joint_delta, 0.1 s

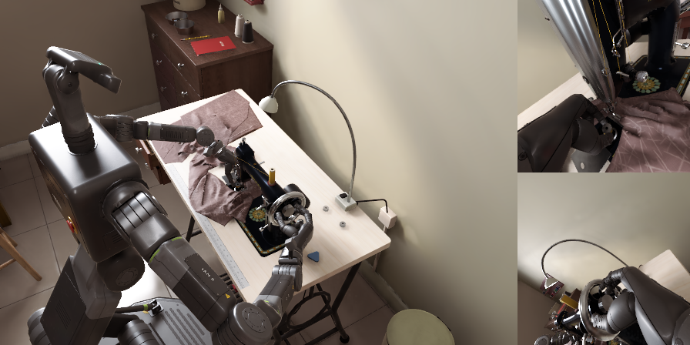R joints 16 73 -51 103 46 29 105, 442 -256 975, 26 97 -1, 97 -26 0, 44, tips 14 17 125, 24 76 125, 6 76 125, -10 40 66, -21 39 60. L joints 45 33 -62 72 83 -40 -16, 521 109 778, -13 -29 -95, -78 62 -8, 6, tips 16 -32 124, 16 -60 126, 6 -45 63, -10 -43 56, -22 -42 51. Torso joints 338. Base. Camera -204 -904 1967, 47 57 -67, 77 -63 0

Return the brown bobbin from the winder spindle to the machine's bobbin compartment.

Ri500500500m500500500r500500499l500500500 L493489502480507506479494t502484495i502515495m500500501r500500500l501501500 B500500500
